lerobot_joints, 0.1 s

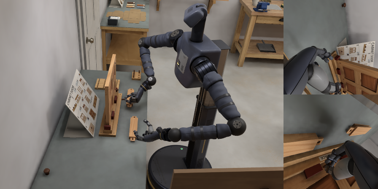R joints 54 52 -120 121 -33 -60 -7, 424 -193 82, 94 -24 -22, 5 78 -63, 0, tips 16 37 124, 23 54 126, 6 52 125, -10 43 56, -22 42 51. L joints -30 59 4 114 115 -26 62, 433 269 213, 33 -94 4, -65 -20 74, 67, tips 15 -6 124, 24 -88 126, 6 -88 126, -10 -40 66, -22 -39 59. Torso joints 791. Base. Camera 759 1440 1268, -22 -80 -56, -97 23 5
{"right_j1.pos": 54.0, "right_j2.pos": 52.4, "right_j3.pos": -120.2, "right_j4.pos": 120.6, "right_j5.pos": -33.4, "right_j6.pos": -59.8, "right_j7.pos": -7.0, "right_grip.pos": 0, "right_thumb_x.pos": 15.7, "right_thumb_y.pos": 37.4, "right_thumb_z.pos": 123.7, "right_index_x.pos": 23.5, "right_index_y.pos": 53.5, "right_index_z.pos": 125.6, "right_middle_x.pos": 6.3, "right_middle_y.pos": 51.7, "right_middle_z.pos": 124.8, "right_ring_x.pos": -10.1, "right_ring_y.pos": 43.1, "right_ring_z.pos": 55.7, "right_little_x.pos": -21.9, "right_little_y.pos": 41.6, "right_little_z.pos": 51.0, "left_j1.pos": -30.0, "left_j2.pos": 59.3, "left_j3.pos": 3.8, "left_j4.pos": 113.6, "left_j5.pos": 114.8, "left_j6.pos": -26.2, "left_j7.pos": 61.8, "left_grip.pos": 70, "left_thumb_x.pos": 15.1, "left_thumb_y.pos": -6.0, "left_thumb_z.pos": 124.3, "left_index_x.pos": 24.1, "left_index_y.pos": -87.7, "left_index_z.pos": 125.6, "left_middle_x.pos": 6.0, "left_middle_y.pos": -87.9, "left_middle_z.pos": 125.7, "left_ring_x.pos": -9.7, "left_ring_y.pos": -40.2, "left_ring_z.pos": 65.6, "left_little_x.pos": -21.6, "left_little_y.pos": -39.0, "left_little_z.pos": 59.1, "t1.pos": 791.1, "forward.pos": 0.0, "left.pos": 0.0, "turn_left.pos": 0.0}

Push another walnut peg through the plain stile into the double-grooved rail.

{"right_j1.pos": 52.9, "right_j2.pos": 41.5, "right_j3.pos": -119.5, "right_j4.pos": 114.6, "right_j5.pos": -33.3, "right_j6.pos": -69.5, "right_j7.pos": -11.4, "right_grip.pos": 0, "right_thumb_x.pos": 16.5, "right_thumb_y.pos": 46.5, "right_thumb_z.pos": 120.8, "right_index_x.pos": 22.1, "right_index_y.pos": 47.5, "right_index_z.pos": 123.4, "right_middle_x.pos": 6.0, "right_middle_y.pos": 47.7, "right_middle_z.pos": 122.9, "right_ring_x.pos": -10.2, "right_ring_y.pos": 43.4, "right_ring_z.pos": 55.5, "right_little_x.pos": -21.2, "right_little_y.pos": 40.8, "right_little_z.pos": 51.9, "left_j1.pos": -30.1, "left_j2.pos": 59.2, "left_j3.pos": 3.9, "left_j4.pos": 113.7, "left_j5.pos": 114.9, "left_j6.pos": -26.2, "left_j7.pos": 61.7, "left_grip.pos": 70, "left_thumb_x.pos": 15.1, "left_thumb_y.pos": -5.9, "left_thumb_z.pos": 124.3, "left_index_x.pos": 24.1, "left_index_y.pos": -87.7, "left_index_z.pos": 125.6, "left_middle_x.pos": 6.0, "left_middle_y.pos": -87.7, "left_middle_z.pos": 125.7, "left_ring_x.pos": -9.8, "left_ring_y.pos": -40.5, "left_ring_z.pos": 65.5, "left_little_x.pos": -21.0, "left_little_y.pos": -38.9, "left_little_z.pos": 58.2, "t1.pos": 791.2, "forward.pos": 0.0, "left.pos": 0.0, "turn_left.pos": 0.0}
